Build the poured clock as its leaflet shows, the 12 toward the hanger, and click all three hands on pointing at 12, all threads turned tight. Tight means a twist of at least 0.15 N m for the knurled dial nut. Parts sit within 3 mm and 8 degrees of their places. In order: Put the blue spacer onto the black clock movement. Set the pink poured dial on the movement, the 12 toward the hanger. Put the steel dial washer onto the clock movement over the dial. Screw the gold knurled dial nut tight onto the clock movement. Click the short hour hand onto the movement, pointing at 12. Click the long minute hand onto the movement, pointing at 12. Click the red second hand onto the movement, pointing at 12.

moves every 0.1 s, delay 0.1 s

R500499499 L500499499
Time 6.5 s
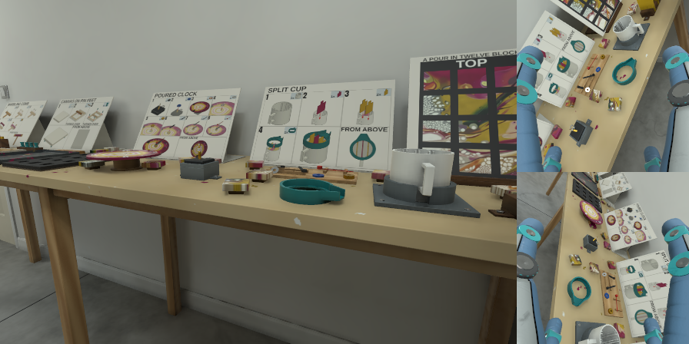C511 R543446297433526570572501569126t500427623i572500623m500572623r428500623e625473220 L457449325576548543553492415126t500573623i573500623m500427623r427500623e373481305 E532511

R500497499 L499497499
R499492499e499498502 L499492499e501496500
R499486499e497493502 L499487499e500489501
R499482499e498488501 L499482499e500485499
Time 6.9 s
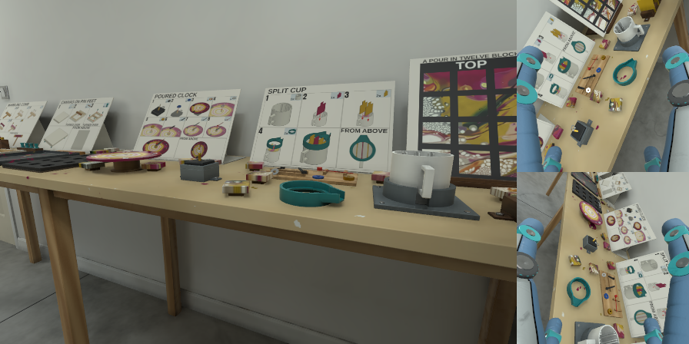C511 R543446296433526570572501569126t500427623i572500623m500572623r428500623e625474220 L457449325576548543553492415126t500573623i573500623m500427623r427500623e373482305 E532511

R499478499e497484501 L500478499e500480499
R500473499e496480501 L500473499e499474499
R500472499e497479501 L499472499e499474499
R500476499e497480501 L500475499e499477499
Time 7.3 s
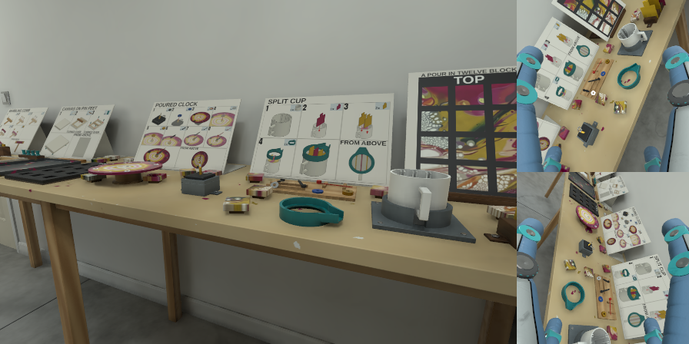C511 R543445296433526570572501569126t500427623i572500623m500572623r428500623e623476221 L457448325576548543553492415126t500573623i573500623m500427623r427500623e373482305 E532511

R500477500e498481500 L500477500e499479499
R500477500e498481500 L500477500e499479499
R499477499e498481500 L500477499e500479499
R499478499e498481500 L499478499e500480499
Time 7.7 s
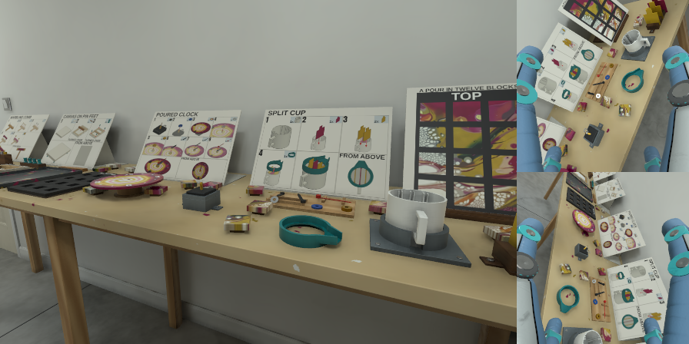C511 R543445297433526570572501569126t500427623i572500623m500572623r428500623e622477221 L457448325576548543553492415126t500573623i573500623m500427623r427500623e373481305 E532511

R500477500e498480500 L499477499e499479499
R500477500e499480500 L500477500e499478500
R499480499e499483500 L500480500e500481500
R499480499e498483501 L500480499e500482500
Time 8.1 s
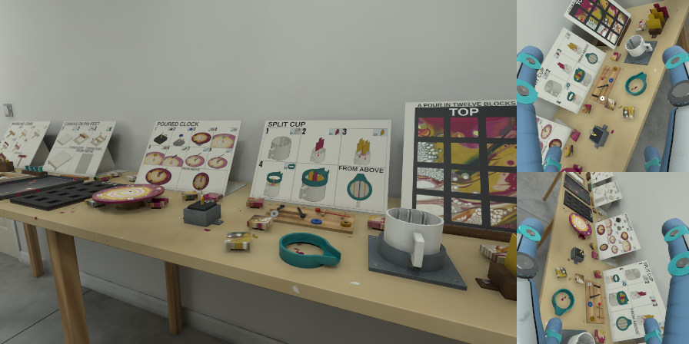C511 R543445297433526570572501569126t500427623i572500623m500572623r428500623e622478222 L457448325576548543553492415126t500573623i573500623m500427623r427500623e373481304 E532511

R500478500e498482500 L500478499e499480500
R500477500e499481501 L500477500e499478500
R500480499e499484501 L500480500e499482500
R500484499e499487500 L499484499e500486500
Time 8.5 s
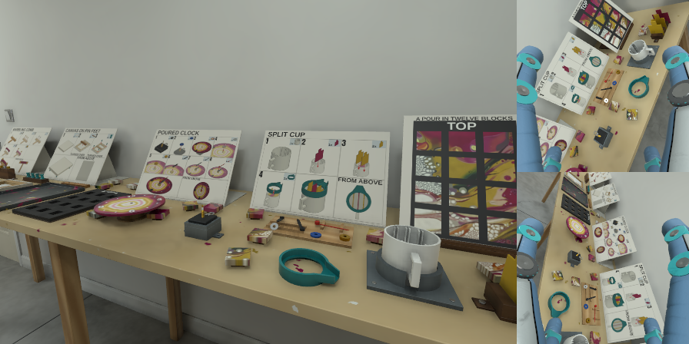C511 R543445297433526570572501569126t500427623i572500623m500572623r428500623e621479222 L457448325576548543553492415126t500573623i573500623m500427623r427500623e373481304 E532511

R500484500e499487500 L499484499e500486500
R499486499e499488500 L500486500e501488501
R499491499 L500491500
hold
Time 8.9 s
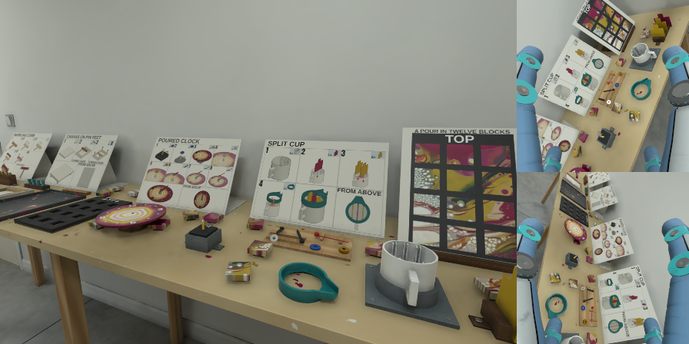C511 R543448297433526570572501569126t500427623i572500623m500572623r428500623e621481222 L457451325576548543553492415126t500573623i573500623m500427623r427500623e373483305 E532511

R500498500
hold
hold
hold
B500500502
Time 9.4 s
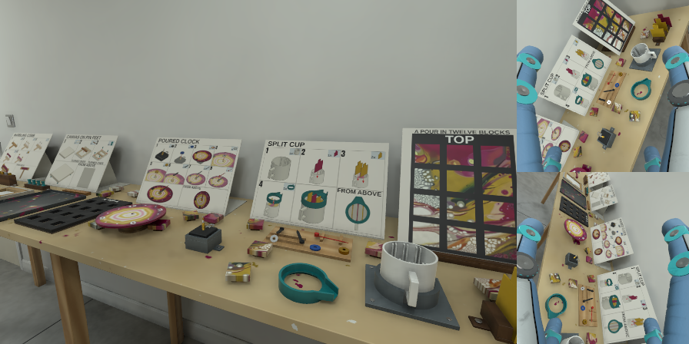C511 R543447297433526570572501569126t500427623i572500623m500572623r428500623e621480222 L457450325576548543553492415126t500573623i573500623m500427623r427500623e373482305 E532511

B500500510
B500500524
L498498498 B500500539
R498498499 B500502551
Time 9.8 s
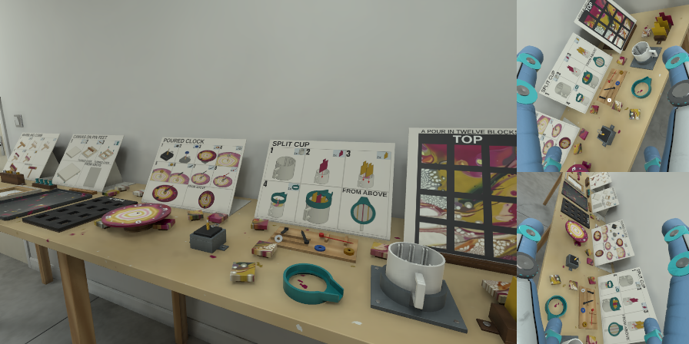C511 R543447297433526570572501569126t500427623i572500623m500572623r428500623e620480222 L457450325576548543553492415126t500573623i573500623m500427623r427500623e373482304 E532511

B500503560
R499499501 B500504568
R499499500 L499499500 B500505573
B501508571
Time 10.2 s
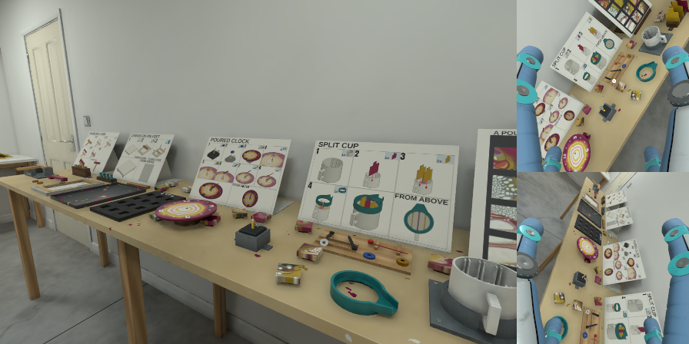C511 R543447297433526570572501569126t500427623i572500623m500572623r428500623e620480223 L457450325576548543553492415126t500573623i573500623m500427623r427500623e373482304 E532511

B501510568
B500512561
B500513553
B500515543
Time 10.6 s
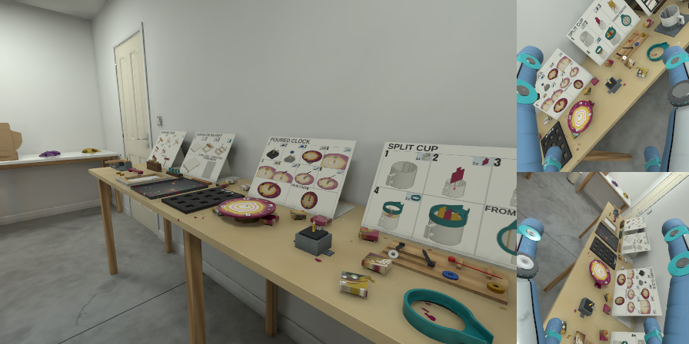C511 R543447297433526570572501569126t500427623i572500623m500572623r428500623e620480223 L457450325576548543553492415126t500573623i573500623m500427623r427500623e373482304 E532511

B501517530
L501499501 B501518518
B505519509
B515519513
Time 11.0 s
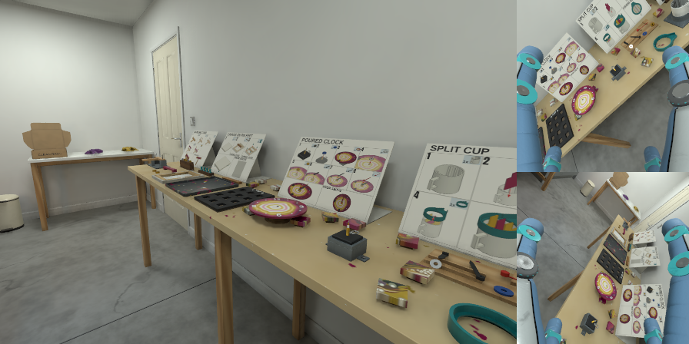C511 R543447297433526570572501569126t500427623i572500623m500572623r428500623e620480223 L457450325576548543553492415126t500573623i573500623m500427623r427500623e373482304 E532511

B527519511
R502501505 B538518508
B548517515
R503499499 L503498499 B557517525
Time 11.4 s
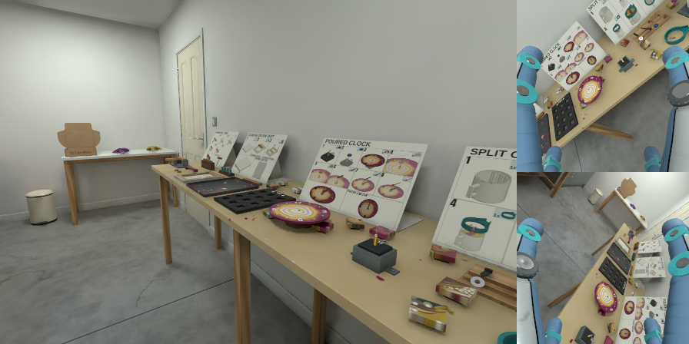C511 R543447297433526570572500569126t500427623i572500623m500572623r428500623e621480223 L457450325576548543553492415126t500573623i573500623m500427623r427500623e374482305 E532511

R499499501 L500499500 B563517530
B566517534
B567517535
L499498498 B568517533
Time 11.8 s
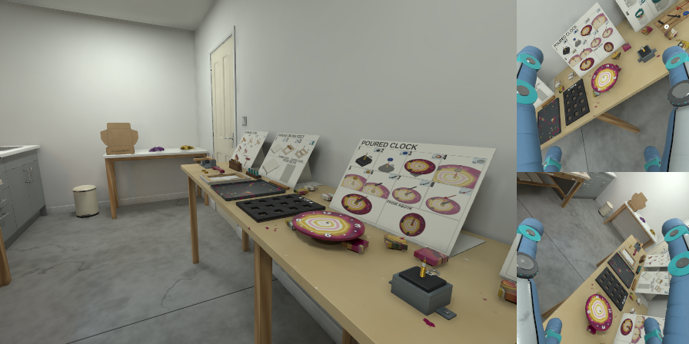C511 R543447297433526570572501569126t500427623i572500623m500572623r428500623e621480222 L457450325576548543553492415126t500573623i573500623m500427623r427500623e373482304 E532511

B564518529
R499499502 B558518526
B551518518
R500498497 L501498498 B541519509
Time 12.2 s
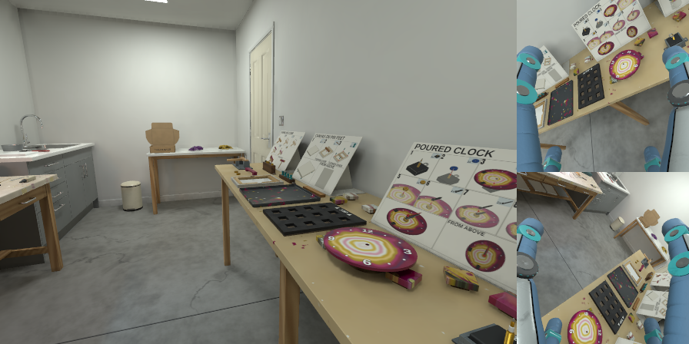C511 R543447297433526570572501569126t500427623i572500623m500572623r428500623e620480222 L457450325576548543553492415126t500573623i573500623m500427623r427500623e373482304 E532511

R499498497 L499498498 B530520500
B517520490
hold
L498498496
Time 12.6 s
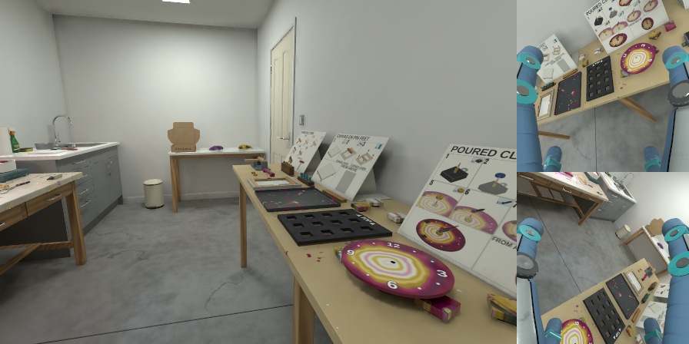C511 R543447297433526570572501569126t500427623i572500623m500572623r428500623e620480222 L457450325576548543553492415126t500573623i573500623m500427623r427500623e373482304 E532511

hold
hold
hold
hold
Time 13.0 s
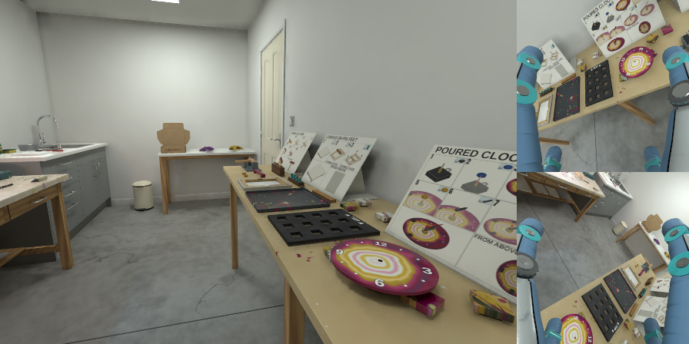C511 R543447297433526570572501569126t500427623i572500623m500572623r428500623e620480222 L457450325576548543553492415126t500573623i573500623m500427623r427500623e373482304 E532511

hold
hold
hold
L500499499
